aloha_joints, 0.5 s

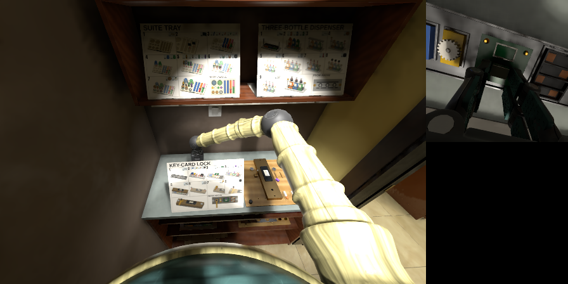R joints 93 9 53 77 -77 -56 -117, 799 69 41, -1 0 -100, 0 -100 0, 29. Torso joints 840. Base. Camera 135 -4 847, 76 -3 -65, -5 -100 0
[1.615, 0.154, 0.929, 1.341, -1.348, -0.971, -2.044, 0.26, 0.840, 0.000, 0.000, 0.000]

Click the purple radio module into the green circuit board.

[1.718, 0.259, 0.922, 1.443, -1.308, -0.996, -1.853, 0.20, 0.837, 0.000, 0.000, 0.000]
